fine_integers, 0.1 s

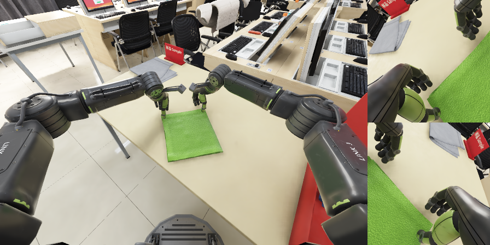R 628 -79 45, -11 -5 -99, 89 45 -12, 44, tips 15 17 124, 21 76 125, 4 76 125, -13 77 122, -27 78 110. L 589 90 44, -13 0 -99, -99 3 13, 44, tips 15 -17 125, 21 -76 125, 4 -76 125, -13 -77 121, -28 -78 110. Base. Head 0 49. Camera 102 0 523, 66 0 -75, 0 -100 0
62781,-7924,4504,-16116,-26137,1500,4377,1504,1710,12440,2105,7564,12539,402,7612,12513,-1266,7654,12164,-2728,7848,10963,58866,9024,4394,21240,-21798,-1337,4412,1456,-1716,12471,2092,-7641,12528,358,-7615,12540,-1282,-7653,12146,-2796,-7833,10954,0,0,0,7,8488

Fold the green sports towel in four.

62771,-7908,3986,-16040,-26035,1459,4431,1518,1729,12440,2103,7635,12537,404,7647,12511,-1269,7638,12163,-2721,7911,10962,58960,9107,3880,21189,-21758,-1249,4436,1468,-1737,12472,2089,-7653,12528,360,-7672,12538,-1281,-7714,12147,-2787,-7871,10953,5,-13,-2,7,8472
